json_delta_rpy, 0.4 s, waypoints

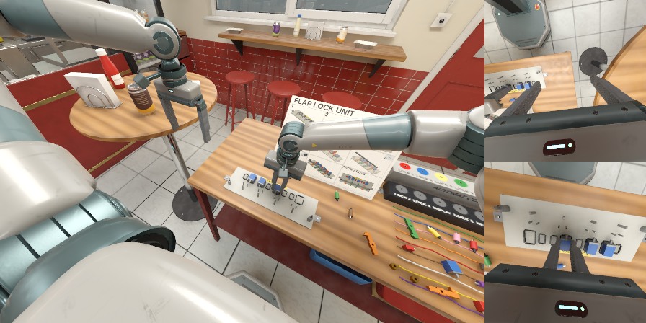R 498 83 26, 1 0 -100, 0 100 0, 23. L 428 408 230, 0 0 -100, 0 100 0, 128. Base. Camera 120 39 574, 59 32 -74, 48 -88 0

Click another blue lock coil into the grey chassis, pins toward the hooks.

{"right": {"position": {"x": 0.4, "y": 0.1, "z": -0.5}, "rotation": {"roll": -0.1, "pitch": 0.1, "yaw": 0.0}, "grip": 0.30}, "left": {"position": {"x": 2.2, "y": 0.7, "z": -0.5}, "rotation": {"roll": 0.0, "pitch": 0.1, "yaw": 0.0}}, "base": {"forward": 0.0, "left": 0.1, "turn_left": 0.0}}
